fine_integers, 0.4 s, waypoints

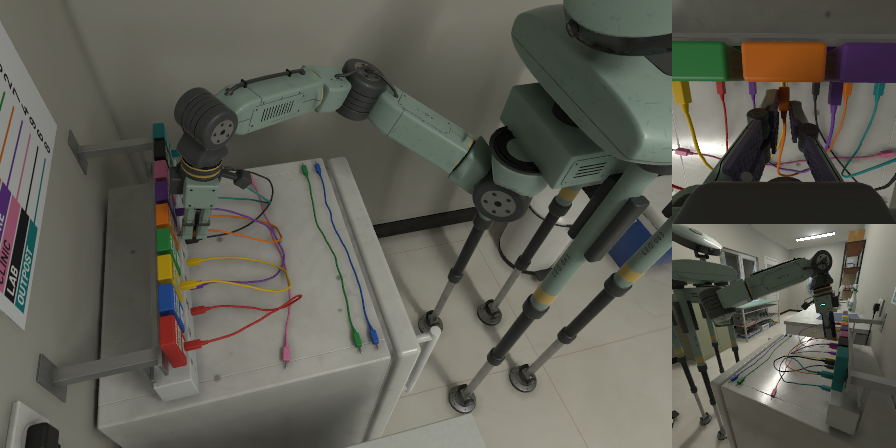R 847 -40 140, 26 0 -97, 0 -100 -1, 11. Base. Camera 761 526 821, -20 -59 -78, -96 26 5
84664,-3996,13989,-31105,40,-4051,1096,0,0,0

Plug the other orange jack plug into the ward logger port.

85866,-4037,13798,-31078,14,-4437,12,11,-5,-2
